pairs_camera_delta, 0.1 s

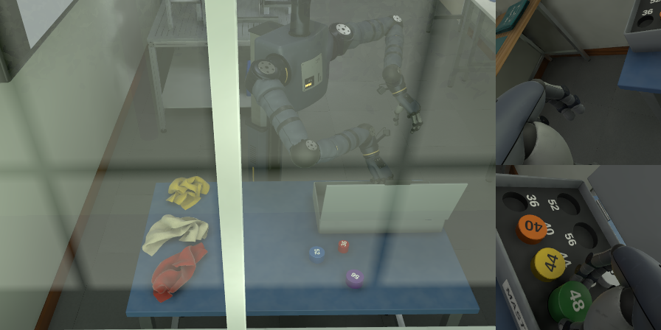R 489 87 1851, -1 77 63, 57 53 -64, 41, tips 15 19 124, 24 75 125, 7 75 125, -10 42 56, -22 41 51. L 640 -158 2030, 2 80 60, -72 -41 56, 60, tips 15 -9 124, 24 -84 125, 7 -85 125, -10 -40 66, -21 -39 60. Base. Camera 1272, -2 -80 -60

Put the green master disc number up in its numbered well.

R: position x=+0 y=+2 z=+2 rotation rx=-0.1 ry=+0.0 rz=+0.0 grip=-15 thumb thumb_x=+2 thumb_y=+22 thumb_z=-5 index index_x=-1 index_y=-12 index_z=-2 middle middle_x=+0 middle_y=-11 middle_z=-3 ring ring_x=+0 ring_y=+0 ring_z=+0 little little_x=+0 little_y=+0 little_z=+0 | L: position x=+0 y=+0 z=+0 grip=-1 thumb thumb_x=+0 thumb_y=+0 thumb_z=+0 index index_x=+0 index_y=+0 index_z=+0 middle middle_x=+0 middle_y=+0 middle_z=+0 ring ring_x=+0 ring_y=+0 ring_z=+0 little little_x=+0 little_y=+0 little_z=+0 | base forward=+0 left=+0 turn_left=+0.0
